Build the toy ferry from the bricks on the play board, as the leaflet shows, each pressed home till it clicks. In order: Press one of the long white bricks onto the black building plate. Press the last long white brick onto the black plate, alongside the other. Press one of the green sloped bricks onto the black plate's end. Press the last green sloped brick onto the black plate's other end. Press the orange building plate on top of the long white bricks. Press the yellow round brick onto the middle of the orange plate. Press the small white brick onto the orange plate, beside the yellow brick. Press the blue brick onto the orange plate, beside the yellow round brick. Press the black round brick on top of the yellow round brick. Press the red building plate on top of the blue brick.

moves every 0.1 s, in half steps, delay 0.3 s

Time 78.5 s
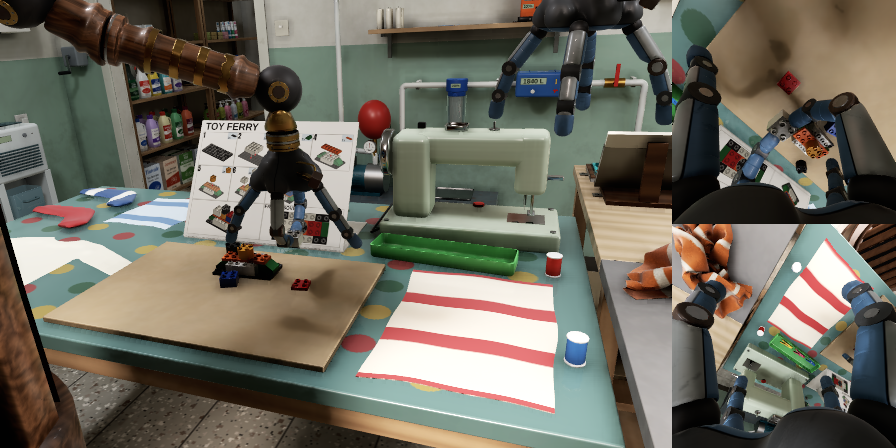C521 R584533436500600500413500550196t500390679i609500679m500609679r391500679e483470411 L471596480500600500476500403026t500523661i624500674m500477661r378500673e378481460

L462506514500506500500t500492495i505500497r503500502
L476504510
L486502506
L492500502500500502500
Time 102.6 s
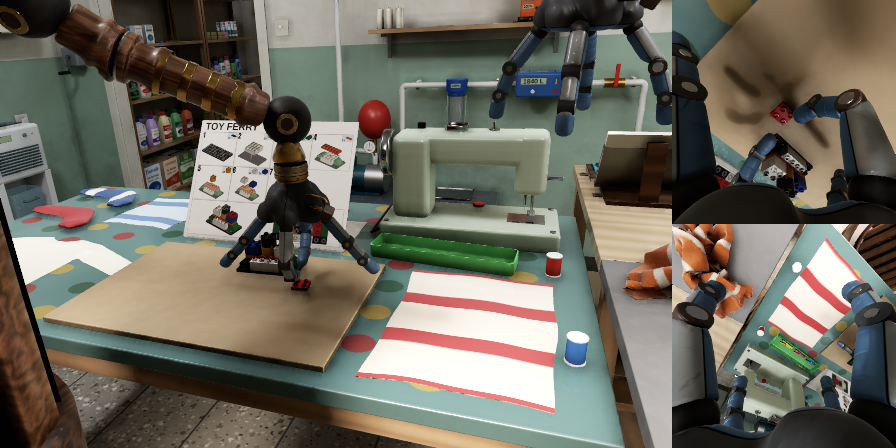C521 R584533436500600500413500550196t500390679i609500679m500609679r391500679e483471411 L478608469500600500482500402041t500530663i641500662m500470662r355500659e388486454

hold
Li508500493
Li503500497
hold
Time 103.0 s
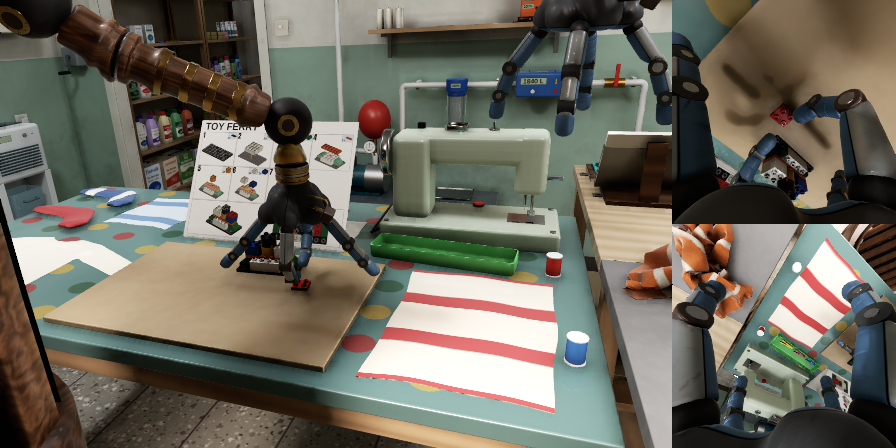C521 R584533436500600500413500550196t500390679i609500679m500609679r391500679e483471411 L478608469500600500481500402041t500530663i643500661m500470662r355500659e388486454

hold
L498508500
L496518500
L496524498
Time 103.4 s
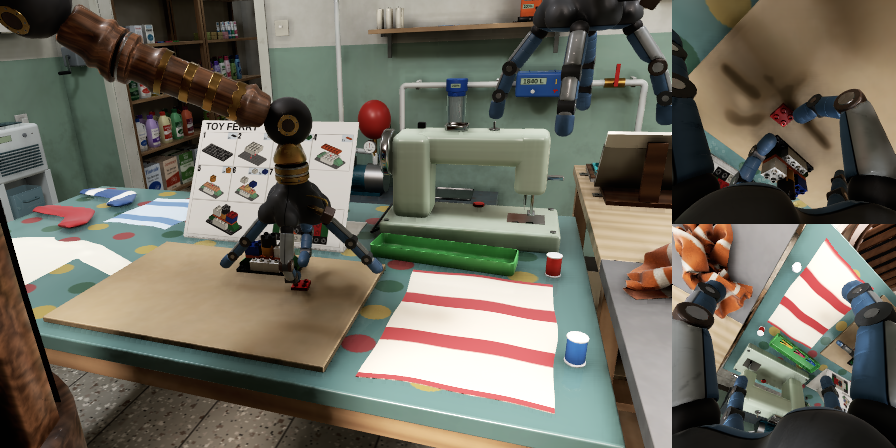C521 R584533436500600500413500550196t500390679i609500679m500609679r391500679e483471411 L478608469500600500481500402041t500530663i645500658m500470662r355500659e388486454

L498524498
L500520498
L500516498
L498508498
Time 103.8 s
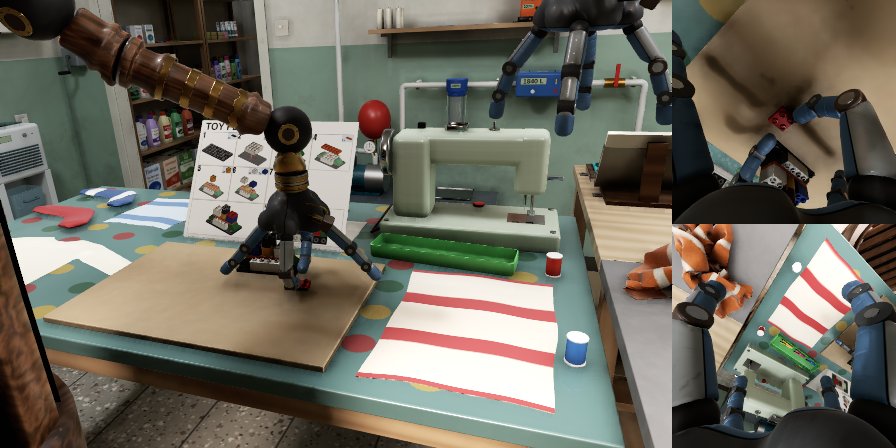C521 R584533436500600500413500550196t500390679i609500679m500609679r391500679e483471411 L478613469500600499481499402041t500530663i646500658m500470662r355500659e391487452

hold
Lt500497500m500502500
Lt500495500m500504500
Lt500495500m500504500
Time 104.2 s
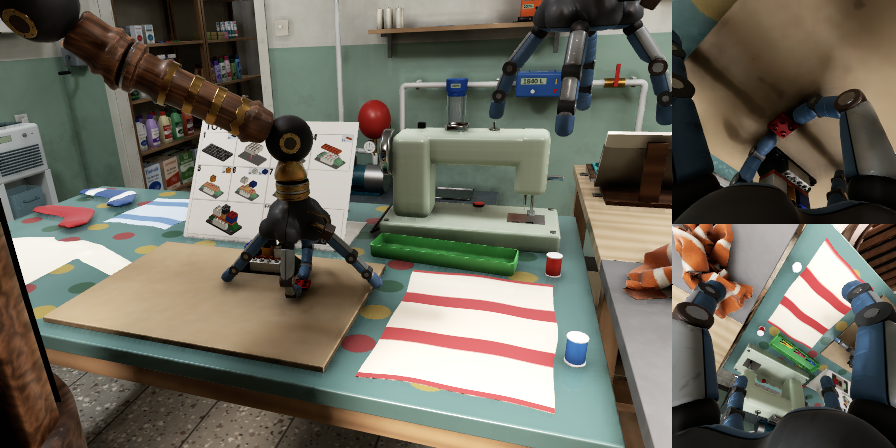C521 R584533436500600500413500550196t500390679i609500679m500609679r391500679e483471411 L478615469500600499482499402041t500530663i646500658m500470662r355500659e392487452

Lt500495500m500505500
Lt500495500m500505500
Lt500495500m500505500
Lt500500499m501500500
